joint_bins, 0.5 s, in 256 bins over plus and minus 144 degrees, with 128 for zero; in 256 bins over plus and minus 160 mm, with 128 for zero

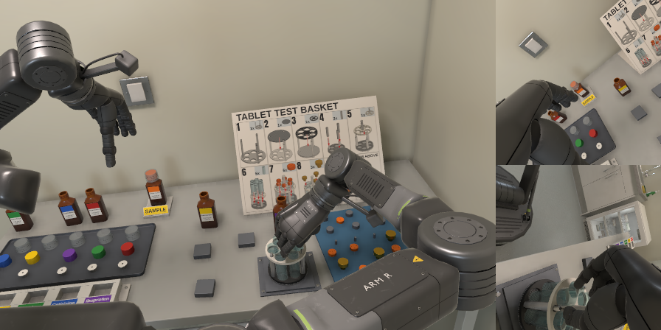R joints 93 65 -98 85 133 -78 -124, 454 -314 106, 33 23 -91, -62 79 -2, 14, tips 15 27 124, 15 69 126, 7 43 72, -10 41 63, -21 39 58. L joints 113 11 -64 92 74 -112 74, 437 -12 407, 0 0 -100, -100 0 0, 96, tips 15 12 123, 21 -106 124, 4 -106 125, -13 -107 122, -28 -104 102. Torso joints 303. Base. Camera -198 -300 721, 85 8 -51, 2 -99 -11

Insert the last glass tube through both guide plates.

128 128 128 128 128 128 128 59 128 126 128 128 129 128 128 128 128 128 128 128 128 128 128 128 128 128 128 128 128 128 255 128 128 128 128 128 128 128 128 128 128 128 128 128 128 128 128 128 128 128
